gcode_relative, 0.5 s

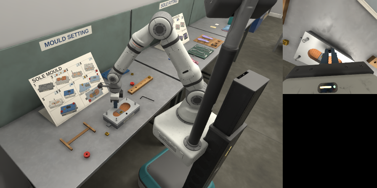R 409 281 60, 0 0 -100, 78 -63 0, 9. Base. Camera -323 750 885, 56 -52 -64, -64 -77 6

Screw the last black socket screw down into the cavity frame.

G91 G1 X0.4 Y-0.7 Z-0.4 A0.0 B0.0 C18.4 S23.6
